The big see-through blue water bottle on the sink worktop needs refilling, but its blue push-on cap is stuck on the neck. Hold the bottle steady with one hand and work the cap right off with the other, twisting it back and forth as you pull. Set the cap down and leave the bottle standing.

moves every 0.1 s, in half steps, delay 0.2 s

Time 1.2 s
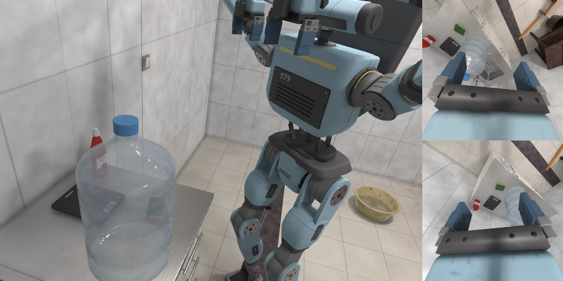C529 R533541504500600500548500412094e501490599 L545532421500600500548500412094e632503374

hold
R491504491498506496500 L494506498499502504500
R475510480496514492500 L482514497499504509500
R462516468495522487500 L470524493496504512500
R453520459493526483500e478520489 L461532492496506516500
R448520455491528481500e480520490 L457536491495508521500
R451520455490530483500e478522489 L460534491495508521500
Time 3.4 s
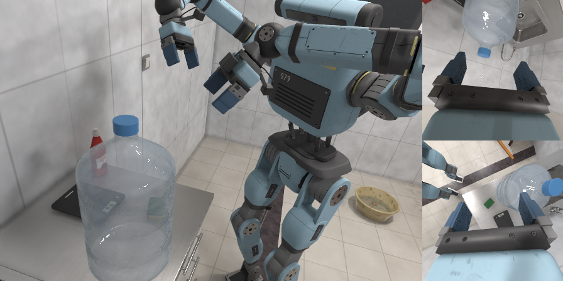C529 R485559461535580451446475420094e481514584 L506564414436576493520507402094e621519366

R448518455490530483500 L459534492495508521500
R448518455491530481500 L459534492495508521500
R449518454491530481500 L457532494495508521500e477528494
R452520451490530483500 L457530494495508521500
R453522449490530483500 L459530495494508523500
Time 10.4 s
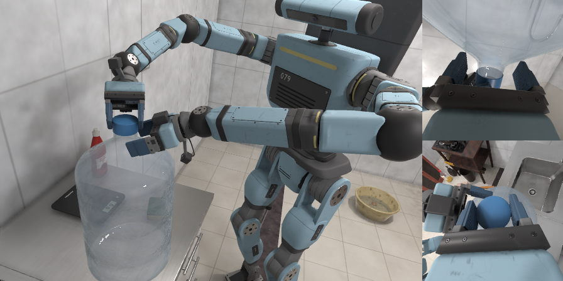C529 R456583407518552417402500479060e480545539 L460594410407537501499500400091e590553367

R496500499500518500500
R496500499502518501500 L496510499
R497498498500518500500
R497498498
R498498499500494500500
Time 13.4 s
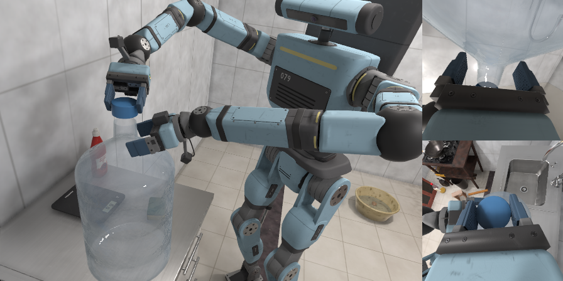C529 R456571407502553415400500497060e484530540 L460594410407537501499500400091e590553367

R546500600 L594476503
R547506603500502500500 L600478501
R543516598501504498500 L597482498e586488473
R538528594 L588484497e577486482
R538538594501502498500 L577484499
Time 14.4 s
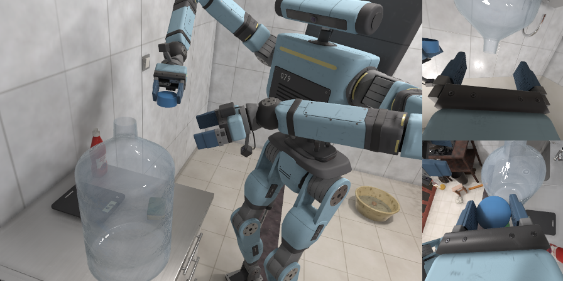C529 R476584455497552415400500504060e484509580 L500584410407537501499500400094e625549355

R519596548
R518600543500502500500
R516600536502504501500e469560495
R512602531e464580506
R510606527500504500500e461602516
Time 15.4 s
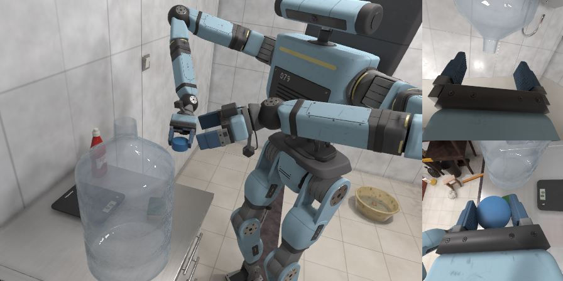C529 R485637478491553416401500510060e470546589 L501584410407537501499500400094e626549355

R506606516
R505608513
R505608511
R504608508
R502602504
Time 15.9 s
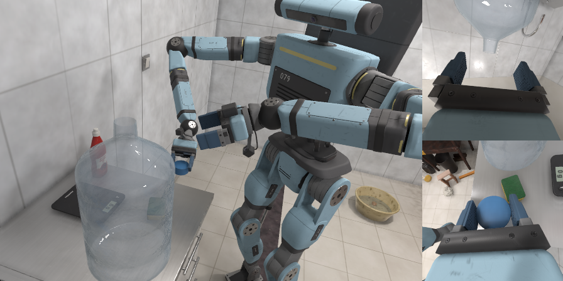C529 R487667483491553416401500511060e469579596 L501584410407537501499500400094e626549355

R500588503500502500500
R499570502
R500550500
R502532501
R502514501
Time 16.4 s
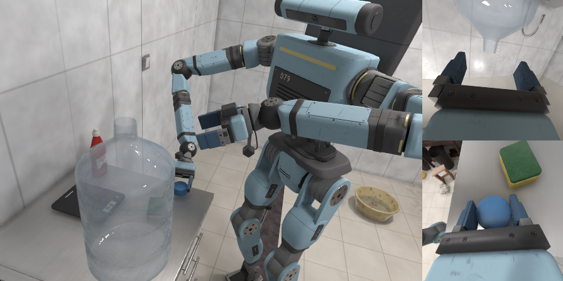C529 R487693484490553416401500511060e476603597 L501584410407537501499500400094e626549355

R500504500
hold
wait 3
R500502500500500500534
hold
hold
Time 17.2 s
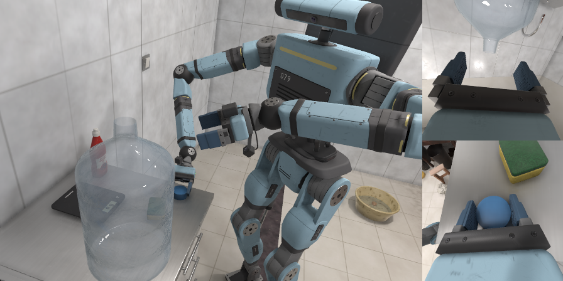C529 R488697484490553416401500511060e478607598 L501584410407537501499500400094e626549355

R501500498
hold
hold
R502488511
R502470531e490466525
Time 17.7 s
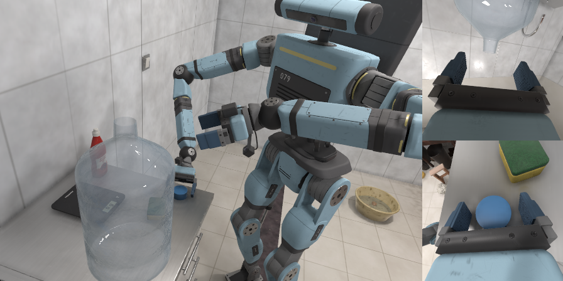C529 R488697484490553416401500511094e478608598 L501584410407537501499500400094e626549355

R504454552
R506442563
R508440567
R508442565
R507454552
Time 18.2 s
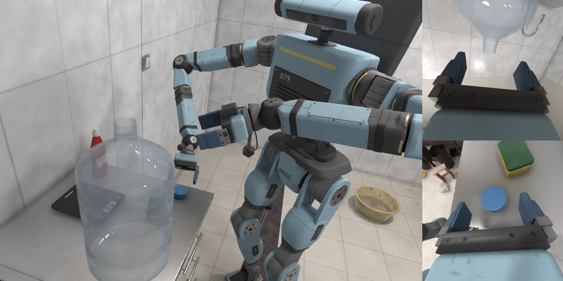C529 R489686496490553416401500512094e476598607 L501584410407537501499500400094e626549355

R503466537
R502480521
R500492510
hold
hold
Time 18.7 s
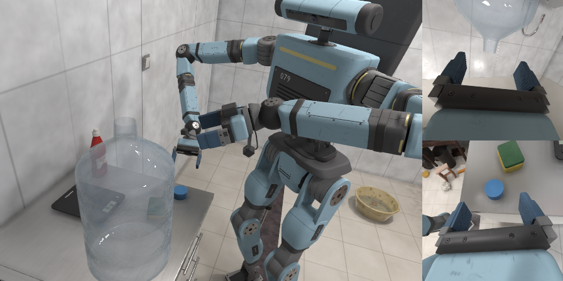C529 R490676507490553416401500512094e478588621 L501584410407537501499500400094e626549355

hold
hold
hold
R503498500
hold
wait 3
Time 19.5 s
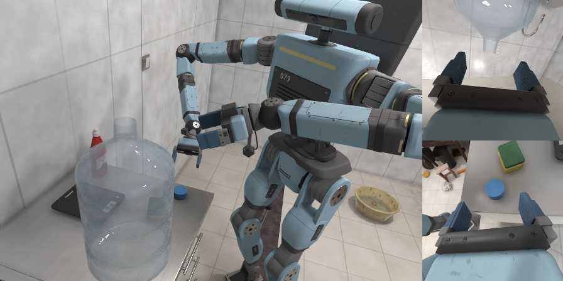C529 R491676507490553416401500511094e478588621 L501584410407537501499500400094e626549355

hold
hold
hold
hold
hold
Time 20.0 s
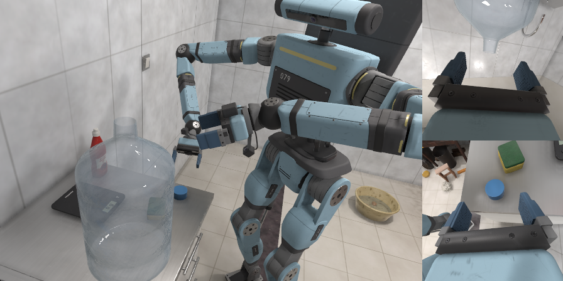C529 R491676507490553416401500511094e478588621 L501584410407537501499500400094e626549355

hold
hold
hold
hold
hold
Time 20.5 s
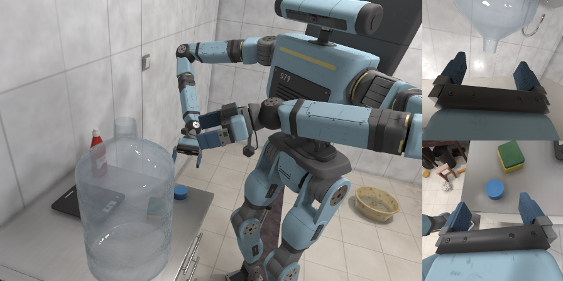C529 R491676507490553416401500511094e478588621 L501584410407537501499500400094e626549355

done
